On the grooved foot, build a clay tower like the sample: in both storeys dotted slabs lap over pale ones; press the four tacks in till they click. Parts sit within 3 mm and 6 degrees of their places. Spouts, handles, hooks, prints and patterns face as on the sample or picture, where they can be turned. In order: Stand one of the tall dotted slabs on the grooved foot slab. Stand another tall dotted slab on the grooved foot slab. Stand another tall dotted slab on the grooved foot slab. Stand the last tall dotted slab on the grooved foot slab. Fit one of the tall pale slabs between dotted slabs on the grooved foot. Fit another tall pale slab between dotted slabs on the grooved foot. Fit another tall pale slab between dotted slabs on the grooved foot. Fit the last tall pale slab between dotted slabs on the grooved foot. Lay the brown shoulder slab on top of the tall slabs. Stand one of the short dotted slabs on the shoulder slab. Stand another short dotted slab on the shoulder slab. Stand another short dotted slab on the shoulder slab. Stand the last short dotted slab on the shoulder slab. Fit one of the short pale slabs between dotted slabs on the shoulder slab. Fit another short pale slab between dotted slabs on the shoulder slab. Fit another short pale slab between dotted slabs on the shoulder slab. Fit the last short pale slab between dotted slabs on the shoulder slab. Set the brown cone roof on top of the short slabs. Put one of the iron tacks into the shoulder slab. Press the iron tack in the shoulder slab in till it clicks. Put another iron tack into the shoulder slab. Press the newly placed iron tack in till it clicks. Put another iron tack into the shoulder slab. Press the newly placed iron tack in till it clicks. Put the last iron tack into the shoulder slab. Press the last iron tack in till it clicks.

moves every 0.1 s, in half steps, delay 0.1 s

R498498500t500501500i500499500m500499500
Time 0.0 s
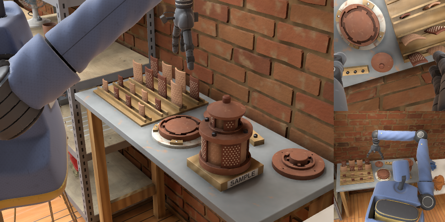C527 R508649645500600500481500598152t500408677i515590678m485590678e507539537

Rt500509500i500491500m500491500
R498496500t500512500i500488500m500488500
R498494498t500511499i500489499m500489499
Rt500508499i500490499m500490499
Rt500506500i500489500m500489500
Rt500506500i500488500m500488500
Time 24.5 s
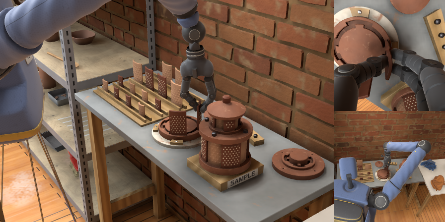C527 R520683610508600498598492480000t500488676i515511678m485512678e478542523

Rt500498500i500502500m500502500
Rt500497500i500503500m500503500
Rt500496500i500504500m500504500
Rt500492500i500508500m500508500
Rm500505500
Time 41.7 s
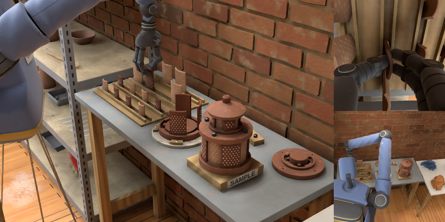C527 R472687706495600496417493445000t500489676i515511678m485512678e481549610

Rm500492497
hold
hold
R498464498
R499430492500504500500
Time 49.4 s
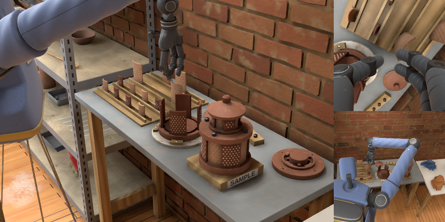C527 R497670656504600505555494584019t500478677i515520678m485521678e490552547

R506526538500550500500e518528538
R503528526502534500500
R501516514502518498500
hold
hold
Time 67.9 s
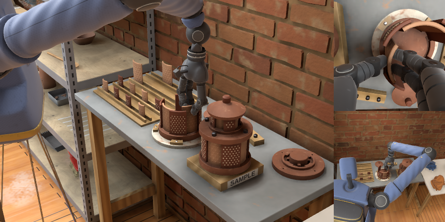C527 R513681601493600501446495584003t500486676i515511678m485513678e478555507

R493508495508500495500
R496506496506500497500
hold
hold
Rt500509497i500493497m500493498
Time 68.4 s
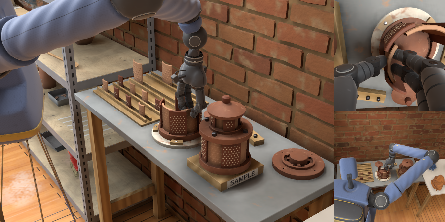C527 R512683600495600506446493584003t500486676i515511678m485513678e477558501

Rt500503499i500497499m500498499
Rt500499500i500501500m500501500
Rt500498500i500502500m500502500
Rt500497500i500503500m500503500
Rt500496500i500504500m500504500
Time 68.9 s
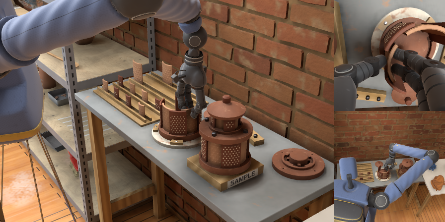C527 R512683600495600506446493584008t500484677i515513679m485515678e476558501

Rt500494500i500507500m500506500
Rm500504500
Rt500498500
hold
hold
hold
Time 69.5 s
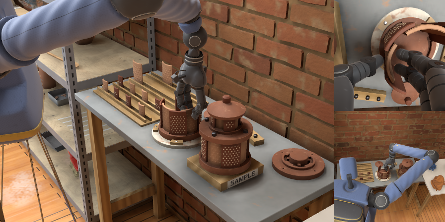C527 R512683600495600506446493584020t500478677i515520679m485520678e476558501

R498464502
R497432506
R490422537500512498500e490462519
R483440570500526500500e509470549
R479460596498536500500e525480568
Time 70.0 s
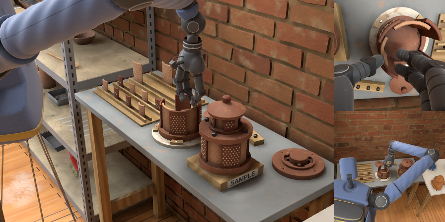C527 R511671605497600506451493587020t500478677i515521679m485520678e474553502

R478474607498540500500e530488577
R475484609500540500500e532494581
R474488607502540500500e530500579
R474492607502542500500e531502585
R476494607500542500500e529506590
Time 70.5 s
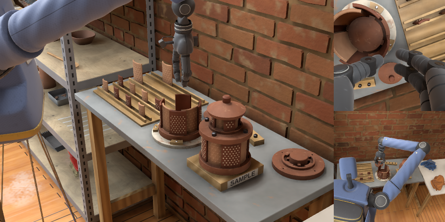C527 R506666633499600506486494599020t500478677i515521679m485520678e482548523

R477496611500542500500e527508594
R475500611500540500500e524510598
R475500611502540500500e520510597
R477502609502542500500e517514595
R474504607502542500500e514518603
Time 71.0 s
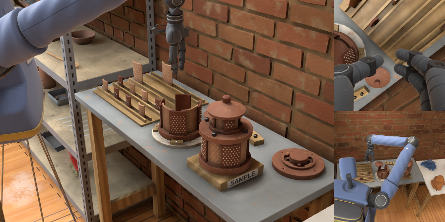C527 R500666666501600506528494596020t500478677i515521679m485520678e489549556

R475506609500540498500e512520601
R475508609500540498500e506522606
R477510611500542500500e503524608
R477510609502542500500e498526607
R477514609502540498500e496530607
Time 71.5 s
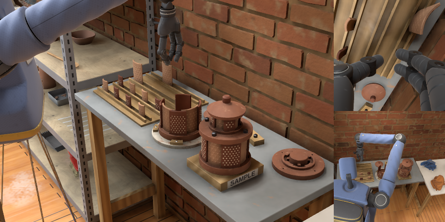C527 R495668692503600504559495581020t500478677i515521679m485520678e490553580

R476518607502540498500e491532607
R478522599500536500500e488534600
R481528576500528500500
R489526549502518498500
R494516523502510498500
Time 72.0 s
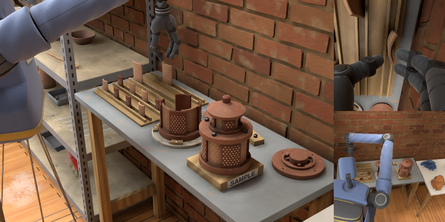C527 R491675716504600503581495558020t500478677i515521679m485520678e488560606

R495506507
R498498500
hold
hold
hold
R498512500
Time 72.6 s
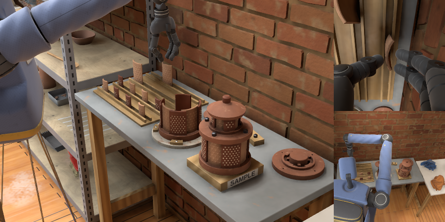C527 R490676718505600503583494556020t500478677i515521679m485520678e488563610

R496526500
R496534500
R496536500
R498532500e506520503
R498524500e504514502
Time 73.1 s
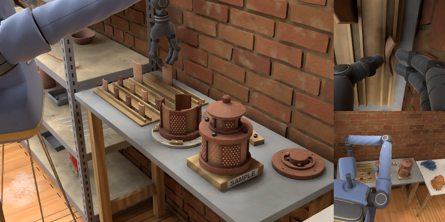C527 R490683718505600503583494556020t500478677i515521679m485520678e489567610

R498512500
hold
R498498500
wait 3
Rt500506500i500494500m500495500
hold
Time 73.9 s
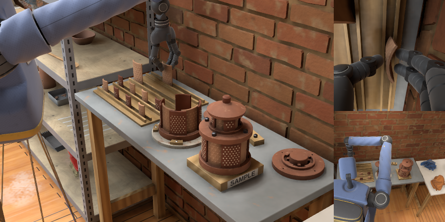C527 R490687718505600503583494556020t500478677i515521679m485520678e490569611

Rt500506500i500494500m500495500
Rt500506500i500494500m500495500
Rt500506500i500494500m500495500
Rt500501500i500498500m500495500
Rt500505498i500496498m500497499
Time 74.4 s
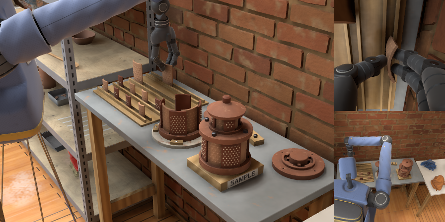C527 R490687718505600503583494556005t500486677i515513679m485514679e490569611

Rt500509495i500493496m500494497
Rt500513494i500490495m500492496
hold
Rt500512495i500490496m500491496
hold
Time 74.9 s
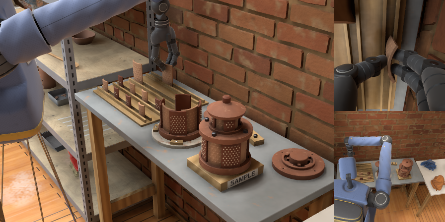C527 R490687718505600503583494556003t500486677i515512678m485513678e490569611

hold
R498466498500498500500
R499436494500494500500
R504428478500480500500e495454466
R506442459500464500500e497454452
R514448440500446502500e501456432
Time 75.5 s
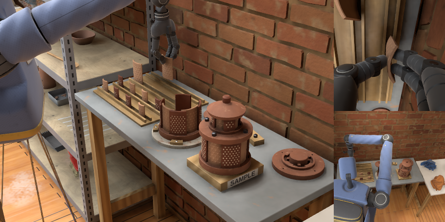C527 R490677716505600504578494562003t500486677i515512678m485513678e489562607

R517452428500436502500e502456419
R521454424500430502500e500456418
R519460424500430502500e496460422
R519464424498428502500e493462426
R519466424498428502500e489462433
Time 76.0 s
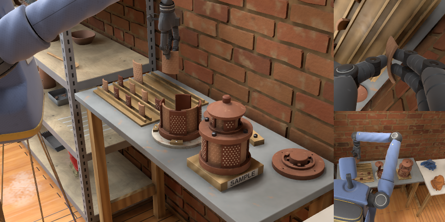C527 R495665697501600506532494594003t500486677i515512678m485513678e488550586

R517468426498430502500e488462437
R517470426498430502500e484464441
R519472426498428500500e481464446
R519472426498428500500e479464450
R519472424498430500500e475462454
